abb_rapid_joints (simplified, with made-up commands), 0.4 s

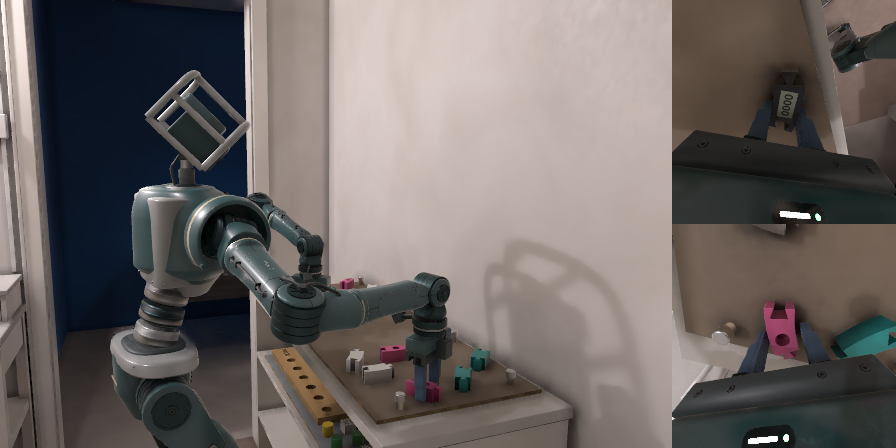R joints -18 74 16 99 -106 91 -105, 343 -525 28, -1 0 -100, 95 32 -1, 44. L joints 90 17 -106 104 86 -74 130, 382 12 28, 0 0 -100, -67 74 0, 32. Torso joints 398. Base. Camera -369 -1279 512, 54 83 -14, 84 -54 0
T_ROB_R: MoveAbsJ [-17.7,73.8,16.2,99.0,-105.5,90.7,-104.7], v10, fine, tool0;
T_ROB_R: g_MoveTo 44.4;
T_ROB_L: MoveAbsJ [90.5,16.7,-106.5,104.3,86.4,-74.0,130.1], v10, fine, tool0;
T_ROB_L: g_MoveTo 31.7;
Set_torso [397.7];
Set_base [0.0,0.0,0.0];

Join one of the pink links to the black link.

T_ROB_R: MoveAbsJ [-17.6,73.8,16.2,99.0,-105.5,90.7,-104.7], v10, fine, tool0;
T_ROB_R: g_MoveTo 22.4;
T_ROB_L: g_MoveTo 43.7;
